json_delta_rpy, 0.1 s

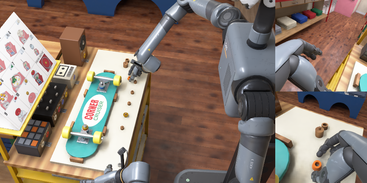R 510 -400 36, 49 11 -87, 1 -99 -12, 20, tips 17 22 123, 26 72 125, 6 44 75, -13 40 67. L 590 289 165, 38 -61 -69, -76 -63 14, 96, tips 17 13 122, 29 -106 123, 6 -107 125, -18 -107 121. Camera 410 936 1313, 3 -69 -72, -100 -6 1

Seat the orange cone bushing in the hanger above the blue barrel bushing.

{"right": {"position": {"x": 0.4, "y": 0.1, "z": 0.0}}}
